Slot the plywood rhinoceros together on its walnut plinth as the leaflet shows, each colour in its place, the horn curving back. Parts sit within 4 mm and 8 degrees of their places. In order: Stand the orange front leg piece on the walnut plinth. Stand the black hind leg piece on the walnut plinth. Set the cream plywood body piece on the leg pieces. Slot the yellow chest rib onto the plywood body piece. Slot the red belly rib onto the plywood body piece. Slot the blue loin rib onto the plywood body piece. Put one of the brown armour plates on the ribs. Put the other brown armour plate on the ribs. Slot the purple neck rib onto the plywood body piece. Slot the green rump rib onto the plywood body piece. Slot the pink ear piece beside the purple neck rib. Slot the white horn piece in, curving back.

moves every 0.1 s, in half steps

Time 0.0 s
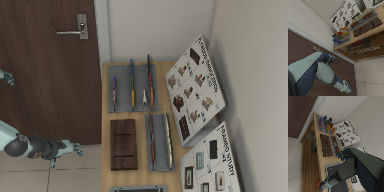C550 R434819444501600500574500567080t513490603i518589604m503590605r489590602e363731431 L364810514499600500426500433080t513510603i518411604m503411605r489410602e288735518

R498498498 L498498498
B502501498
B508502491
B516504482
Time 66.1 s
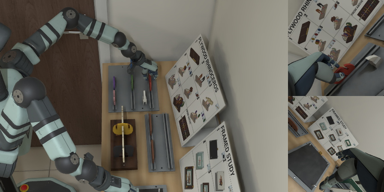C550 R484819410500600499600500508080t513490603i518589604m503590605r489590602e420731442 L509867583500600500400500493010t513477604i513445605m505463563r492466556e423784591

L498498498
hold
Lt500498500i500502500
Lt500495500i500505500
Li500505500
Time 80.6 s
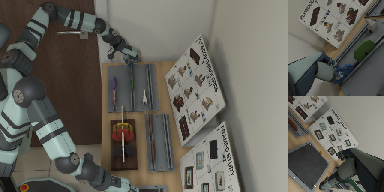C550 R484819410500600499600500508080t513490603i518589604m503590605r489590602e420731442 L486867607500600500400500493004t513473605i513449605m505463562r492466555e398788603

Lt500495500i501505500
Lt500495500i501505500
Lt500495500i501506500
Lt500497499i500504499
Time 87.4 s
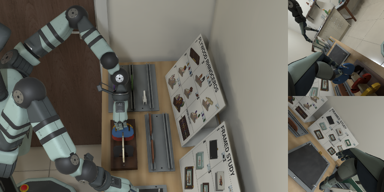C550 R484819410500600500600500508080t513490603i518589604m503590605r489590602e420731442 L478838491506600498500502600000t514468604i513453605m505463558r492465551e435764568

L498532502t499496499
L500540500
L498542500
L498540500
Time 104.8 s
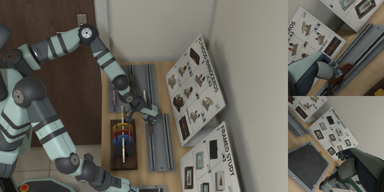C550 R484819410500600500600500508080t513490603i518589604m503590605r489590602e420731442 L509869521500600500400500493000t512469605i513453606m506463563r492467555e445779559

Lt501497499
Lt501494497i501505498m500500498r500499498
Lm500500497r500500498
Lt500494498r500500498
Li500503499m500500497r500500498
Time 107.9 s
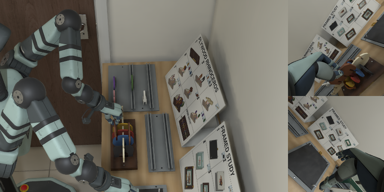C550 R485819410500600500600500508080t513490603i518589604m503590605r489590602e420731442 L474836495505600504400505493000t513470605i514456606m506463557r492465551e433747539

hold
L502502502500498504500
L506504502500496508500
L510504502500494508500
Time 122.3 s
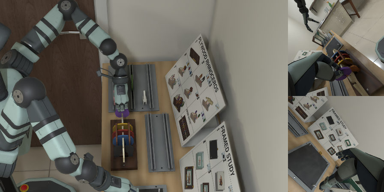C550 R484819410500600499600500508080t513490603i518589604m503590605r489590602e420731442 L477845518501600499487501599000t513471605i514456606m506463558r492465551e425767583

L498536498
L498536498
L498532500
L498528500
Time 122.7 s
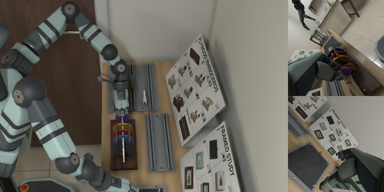C550 R484819410500600499600500508080t513490603i518589604m503590605r489590602e420731442 L477852518501600499487501599000t513471605i514456606m506463558r492465551e427771582

L498520500
L498510500
hold
hold
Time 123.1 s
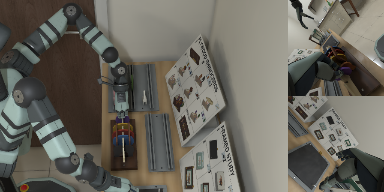C550 R484819410500600500600500508080t513490603i518589604m503590605r489590602e420731442 L477855518501600499487501599000t513471605i514456606m506463558r492465551e428772582

hold
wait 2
Lt500497499i500502499
Lt499500500i500499500
L498496500t500501500
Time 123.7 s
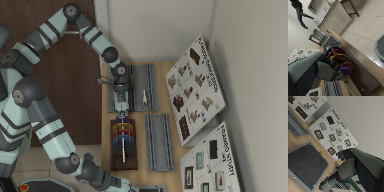C550 R484819410500600499600500508080t513490603i518589604m503590605r489590602e420731442 L477855518501600499487501599000t513471605i514455606m506463558r492465551e428772582

hold
Lt501501500i500499500
Lt501502500
Lt500505500i499495500
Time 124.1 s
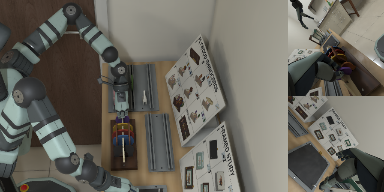C550 R484819410500600499600500508080t513490603i518589604m503590605r489590602e420731442 L477855518501600499487501599001t513473605i514454606m506463558r492465551e428772582

Li499492500m500500502r500501502
Lt499502500i499494500m500500503r500501503
Lt500498500i500498500m500500502r500501503
L498494498t500501500i500497500m500500502r500500502
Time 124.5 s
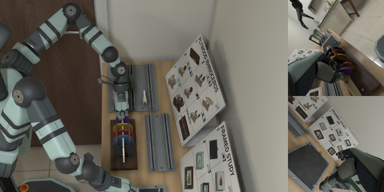C550 R484819410500600499600500508080t513490603i518589604m503590605r489590602e420731442 L477855518501600499487501599008t513476605i513448606m506463560r492466554e428772582

L498488498500498500500
L498476500500494500500t499501500i499497500m499500502r500500501
L498466504500490500500
L500464514500482500500
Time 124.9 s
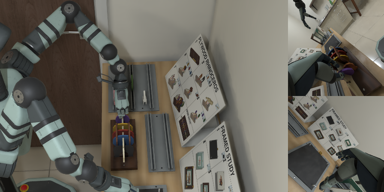C550 R485819410500600500600500508080t513490603i518589604m503590605r489590602e420731442 L477851519501600499483501599010t512477605i513445606m505463562r492466555e426770583

L502470526500472500500
L504480540500466500500
L506492552500464500500e466512532
L508500558500462500500e466516532
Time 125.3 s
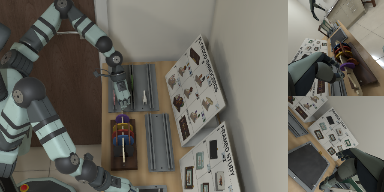C550 R484819410500600500600500508080t513490603i518589604m503590605r489590602e420731442 L478846527501600499461501592010t512477605i513445606m505463562r492466555e418770589

L510504560500462500500e468516528
L510508558500462500500e470514524
L508510556500462502500e474514520
L508510556502462502500e476518520
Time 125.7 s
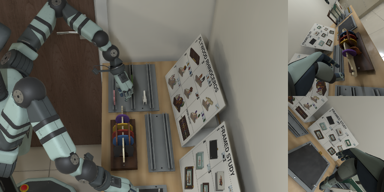C550 R484819410500600500600500508080t513490603i518589604m503590605r489590602e420731442 L480848540501600499436501577010t512477605i513445606m505463562r492466555e411773595

L508512558502462500500e476516518
L508512558500462500500
L508510556500462500500
L510510556500462500500
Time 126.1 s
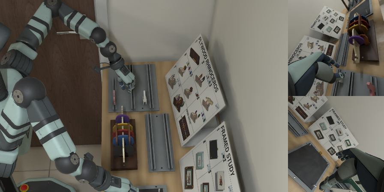C550 R484819410500600499600500508080t513490603i518589604m503590605r489590602e420731442 L482851552500600500417501556010t512477605i513445606m505463562r492466555e406776598

L510510556500462500500
L508510558500462500500
L508510558502462500500
L510512558502462500500
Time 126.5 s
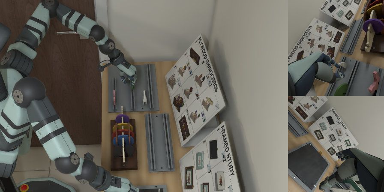C550 R484819410500600499600500508080t513490603i518589604m503590605r489590602e420731442 L484853565500600500405500531010t512477605i513445606m505463562r492466555e402779600

L510510556500464500500
L508512556500464500500
L508512552500464500500
L506512542500470500500
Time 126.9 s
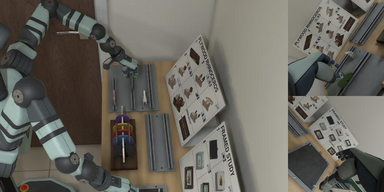C550 R484819410500600499600500508080t513490603i518589604m503590605r489590602e420731442 L487856577500600500400500504010t512477605i513445606m505463562r492466555e401780601

L504512532500478500500
L502510518502488500500
L500508506502494500500
hold
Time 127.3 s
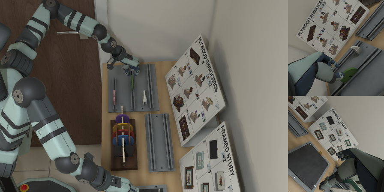C550 R484819410500600499600500508080t513490603i518589604m503590605r489590602e420731442 L487859582500600500400500493010t512477605i513445606m505463562r492466555e402780601

hold
L498498498
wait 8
L498496496
hold
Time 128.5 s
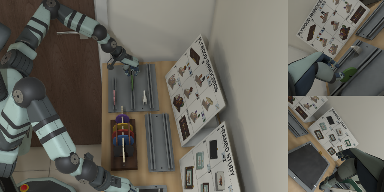C550 R484819410500600499600500508080t513490603i518589604m503590605r489590602e420731442 L487859582500600500400500493010t512477605i513445606m505463562r492466555e403781601

hold
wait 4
L498502498
L498506498
L498514498
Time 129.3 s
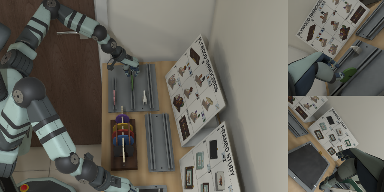C550 R484819410500600499600500508080t513490603i518589604m503590605r489590602e420731442 L488860582500600500400500493010t512477605i513445606m505463562r492466555e403781601

L498522498
L498528498
L498528498
L498522498
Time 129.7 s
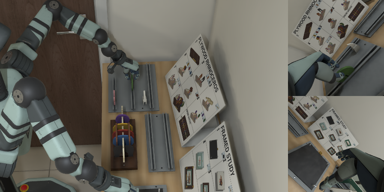C550 R484819410500600499600500508080t513490603i518589604m503590605r489590602e420731442 L488866582500600500400500493010t512477605i513445606m505463562r492466555e405782600

L498514498
L498506498
Le500510502
hold
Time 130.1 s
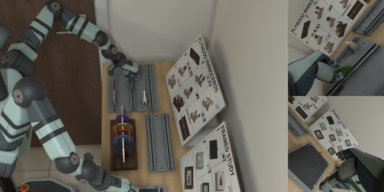C550 R484819410500600499600500508080t513490603i518589604m503590605r489590602e420731442 L488868582500600500400500493010t512477605i513445606m505463562r492466555e405784600

hold
Lt500497500i500504500
Lt501494500i501507500
Lt501494500i501507500
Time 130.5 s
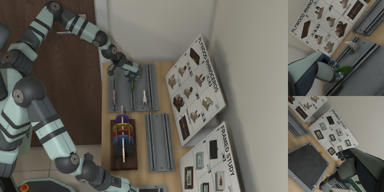C550 R484819410500600499600500508080t513490603i518589604m503590605r489590602e420731442 L488868582500600500400500493006t512474605i513448606m505463562r492466555e405784601

Lt500494500i501508500
Lt500495500i501507500
Lt500495500i501506499
Lt500497499
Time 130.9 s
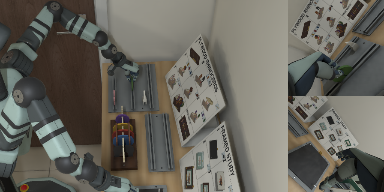C550 R484819410500600499600500508080t513490603i518589604m503590605r489590602e420731442 L488868582500600500400500493000t513469605i514454606m505463562r492466555e405784601

Lt500495498i500507498m500500498r500499498
L498498498m501500497r500500498
Lr500500497
L498496498i501505498m500500497r500500498
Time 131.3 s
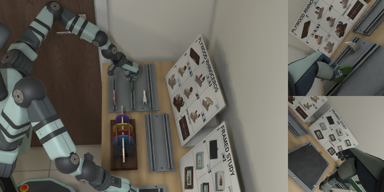C550 R484819410500600499600500508080t513490603i518589604m503590605r489590602e420731442 L488868582500600500400500493000t513470605i514455606m505463560r492466553e405784601

L498492498
L498486498
L498474498
L498462496500502500500
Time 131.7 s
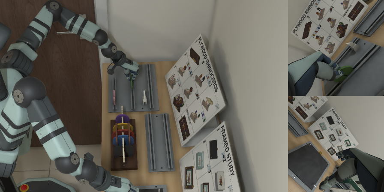C550 R484819410500600499600500508080t513490603i518589604m503590605r489590602e420731442 L488865582500600500400500493000t512471605i514457605m505463558r492466552e404783601

L496454486500506500500
L494454472500512500500
L494456452500520500500
L492460436500528498500
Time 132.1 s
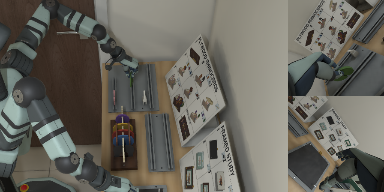C550 R484819410500600499600500508080t513490603i518589604m503590605r489590602e420731442 L487856576500600500400500502000t512471605i514457605m505463558r492466552e402780601

L492462424500532498500t502493498i500502499r500499499
L490462418502534500500
L490462416502536500500
L490464416500536500500
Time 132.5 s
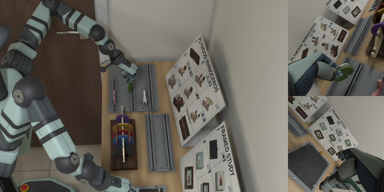C550 R484819410500600499600500508080t513490603i518589604m503590605r489590602e420731442 L486848560501600501404501527000t513471605i514457605m505463558r492465551e405775598

L490464416500536500500
L490464418500536498500
L490464416500536498500
L490464416500536500500e530478474
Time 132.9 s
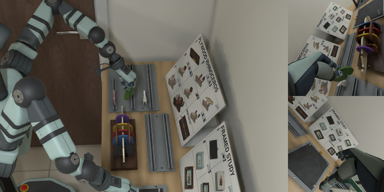C550 R484819410500600499600500508080t513490603i518589604m503590605r489590602e420731442 L484841542502600501414501551000t513471605i514457605m505463558r492465551e410769594

L490464416500536500500
L490466418500536500500
L490470416500536498500
L490474414500536498500
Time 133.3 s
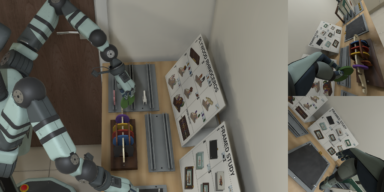C550 R484819410500600499600500508080t513490603i518589604m503590605r489590602e420731442 L483834525502600500431501572000t513471605i514457605m505463558r492465551e416764587

L488480412498536500500
L490486412498536500500
L490490412500536498500
L490494410500536498500e546496448
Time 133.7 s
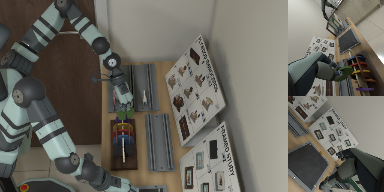C550 R484819410500600499600500508080t513490603i518589604m503590605r489590602e420731442 L481831506502600499453502588000t513471605i514457605m505463558r492465551e425760577

L490498412500536498500e546502446
L490500414500534500500e544502442
L490502418500532500500
L490508428498530498500
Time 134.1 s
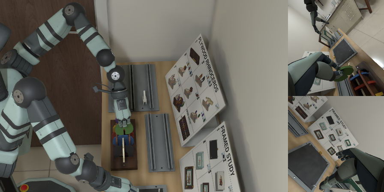C550 R485819410500600499600500508080t513490603i518589604m503590605r489590602e420731442 L480831487502600499477502597000t513471605i514457605m505463558r492465551e434760565

L492514446498524498500
L494514464500516500500
L496512482
L498508496
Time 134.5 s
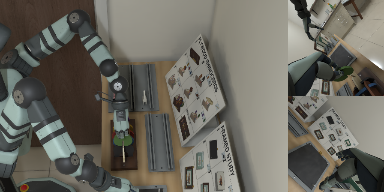C550 R485819410500600500600500508080t513490603i518589604m503590605r489590602e420731442 L479834478502600498490502599000t513471605i514457605m505463558r492465551e439761558

L498504502498500498500
hold
hold
hold
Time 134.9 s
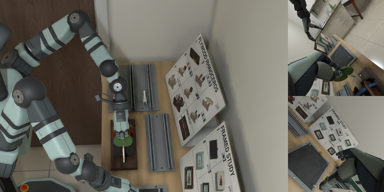C550 R484819410500600500600500508080t513490603i518589604m503590605r489590602e420731442 L479835478503600497490503599000t513471605i514457605m505463558r492465551e439762558

hold
hold
hold
L496500502
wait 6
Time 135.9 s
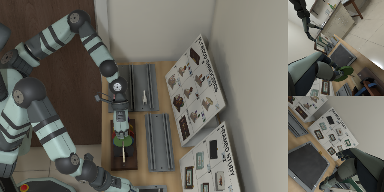C550 R484819410500600500600500508080t513490603i518589604m503590605r489590602e420731442 L479835479503600497490503599000t513471605i514457605m505463558r492465551e439762558

L500504498506496502500
L502510496512492504500
L500510496510494504500
L498508498
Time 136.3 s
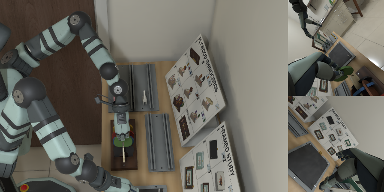C550 R484819410500600500600500508080t513490603i518589604m503590605r489590602e420731442 L479837478500600503486497599000t513471605i514457605m505463558r492465551e440761555

L498514502
L498522502
L498532502
L498538500
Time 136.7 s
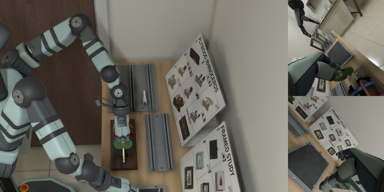C550 R484819410500600500600500508080t513490603i518589604m503590605r489590602e420731442 L479842478500600504486497599000t513471605i514457605m505463558r492465551e441763554

L498540500
L498540500
L498536500
L498532500
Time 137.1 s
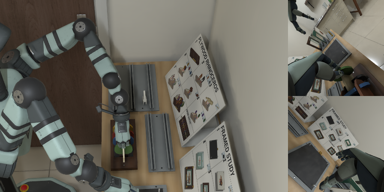C550 R484819410500600500600500508080t513490603i518589604m503590605r489590602e420731442 L479850478500600503486497599000t513471605i514457605m505463558r492465551e444768553

L498522500
L498512502
hold
L498500500
